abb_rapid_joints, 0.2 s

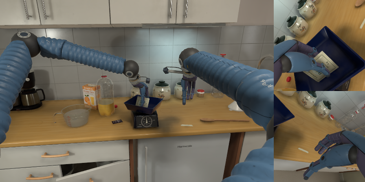R joints 115 6 -93 70 -92 64 -144, 841 226 1113, 0 0 -100, 84 55 0, 60, tips 15 4 143, 23 79 142, 6 79 142, -11 79 137. L joints -24 130 27 107 90 -57 73, 735 438 1040, -6 -9 -99, -89 -45 9, 6, tips 15 -32 144, 23 -53 142, 6 -53 142, -10 -54 137. Torso joints 272. Camera 214 -285 1412, 53 79 -31, 83 -56 -2
T_ROB_R: MoveAbsJ [115.2,5.7,-92.9,70.2,-92.4,63.9,-144.4], vmax, fine, tool0;
T_ROB_R: g_MoveTo 60.0;
T_ROB_R: Set_thumb [15.1,3.9,143.3];
T_ROB_R: Set_index [22.9,78.9,142.2];
T_ROB_R: Set_middle [6.2,79.0,142.1];
T_ROB_R: Set_ring [-10.8,79.1,137.5];
T_ROB_L: MoveAbsJ [-23.6,130.0,26.8,106.7,89.8,-56.6,73.2], vmax, fine, tool0;
T_ROB_L: g_MoveTo 6.3;
T_ROB_L: Set_thumb [15.4,-31.5,144.4];
T_ROB_L: Set_index [22.5,-52.9,142.1];
T_ROB_L: Set_middle [5.9,-52.8,141.9];
T_ROB_L: Set_ring [-10.4,-54.2,137.0];
Set_torso [272.0];

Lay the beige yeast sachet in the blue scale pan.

T_ROB_R: g_MoveTo 60.5;
T_ROB_R: Set_thumb [15.0,3.8,143.5];
T_ROB_R: Set_index [22.8,79.0,142.3];
T_ROB_R: Set_middle [6.1,78.9,142.0];
T_ROB_R: Set_ring [-10.7,78.6,137.5];
T_ROB_L: MoveAbsJ [-23.9,130.5,26.5,106.8,88.3,-56.3,74.1], vmax, fine, tool0;
T_ROB_L: g_MoveTo 5.8;
T_ROB_L: Set_thumb [15.4,-32.9,144.2];
T_ROB_L: Set_index [22.3,-53.0,141.6];
T_ROB_L: Set_middle [5.8,-53.0,141.6];
T_ROB_L: Set_ring [-10.4,-55.8,137.1];
